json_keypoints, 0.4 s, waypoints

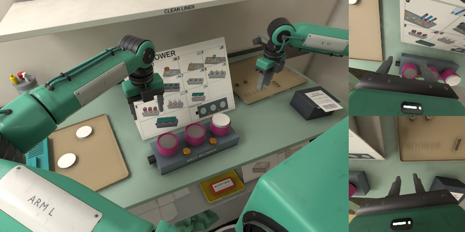R 487 -338 121, -1 0 -100, 5 -100 0, 34. L 557 134 164, 0 0 -100, -14 -99 0, 78. Base. Camera 96 294 610, 62 -35 -70, -52 -85 -4
{"right": {"points": [487.5, -338.1, 240.6, 485.1, -310.5, 120.8, 487.9, -364.6, 120.5]}, "left": {"points": [556.4, 134.5, 283.8, 550.1, 85.9, 163.8, 563.4, 182.8, 163.8]}, "base": [0.0, 0.0, 0.000]}

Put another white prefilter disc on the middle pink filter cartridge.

{"right": {"points": [487.5, -338.0, 240.7, 485.1, -310.4, 120.8, 487.9, -364.5, 120.5]}, "left": {"points": [649.0, 249.9, 262.3, 642.6, 201.3, 142.4, 655.9, 298.3, 142.3]}, "base": [0.1, 0.0, 0.000]}
